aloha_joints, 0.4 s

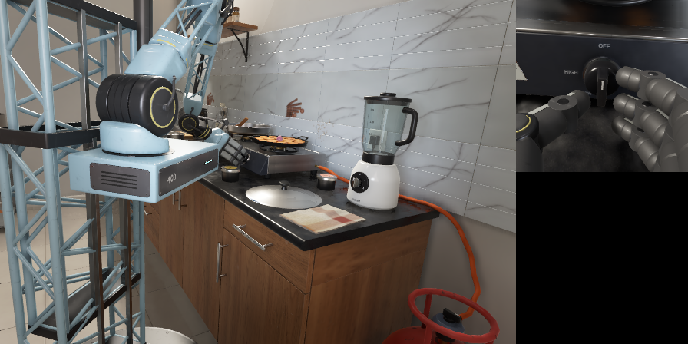R joints -83 42 24 123 69 -61 63, 94 678 893, 58 58 -58, 71 -71 0, 24, tips 0 -25 176, 30 22 178, 0 23 178, -30 23 178. Torso joints 480. Base. Camera 506 -667 1157, -22 95 -23, 97 24 7
[-1.455, 0.737, 0.419, 2.144, 1.196, -1.062, 1.103, 0.16, 0.000, -0.025, 0.176, 0.030, 0.022, 0.178, 0.000, 0.023, 0.178, -0.030, 0.023, 0.178, 0.480, 0.000, 0.000, 0.000]

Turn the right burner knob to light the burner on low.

[-1.455, 0.736, 0.419, 2.144, 1.197, -1.062, 1.103, 0.09, 0.000, -0.019, 0.176, 0.030, 0.017, 0.178, 0.000, 0.016, 0.178, -0.030, 0.016, 0.178, 0.480, 0.000, 0.000, 0.000]
